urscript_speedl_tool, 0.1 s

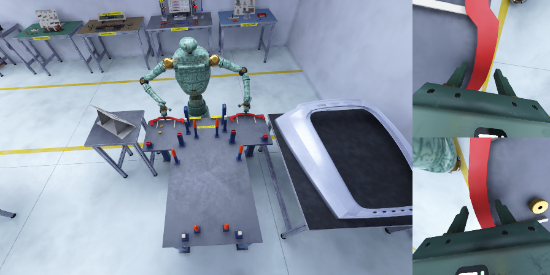R -538 1451 1404, -2 100 0, -3 0 -100, 61. L 388 1447 1424, 0 100 0, 3 0 100, 61. Base. Camera 1481, -3 80 60, 100 4 0

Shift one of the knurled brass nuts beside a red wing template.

speedl(in_tool([0.005, 0.008, -0.189, 0.01, 0.01, 0.08]), a=5) # right
rq_move(114) # right
speedl(in_tool([0.009, -0.005, -0.173, 0.00, 0.00, 0.00]), a=5) # left
rq_move(114) # left
set_base([0.000, 0.000, 0.00])
